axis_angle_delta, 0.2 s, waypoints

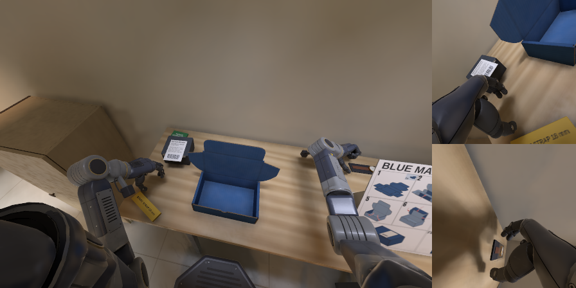R 614 -506 29, -27 -74 -62, 90 -42 12, 68, tips 15 5 125, 24 88 126, 6 88 126, -10 40 66, -22 39 59. L 370 302 67, 0 0 -100, -89 46 0, 58, tips 15 -10 124, 24 -83 126, 7 -83 125, -10 -40 66, -21 -39 60. Base. Camera 110 13 630, 65 11 -75, 16 -99 0

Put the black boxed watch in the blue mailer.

right position: -0.1 -1.7 -0.5; rotation: 0.45 -0.78 -0.44 0.1; gripper: 6.8; thumb: 0.0 0.0 0.0; index: 0.0 0.1 0.0; middle: 0.0 0.0 0.0; ring: 0.0 0.0 0.0; little: 0.0 0.0 0.0
left position: 0.0 0.0 0.0; gripper: 5.8; thumb: 0.0 0.0 0.0; index: 0.0 0.0 0.0; middle: 0.0 0.1 0.0; ring: 0.0 0.0 0.0; little: 0.0 0.0 0.0
base: 0.0 0.0 0.0
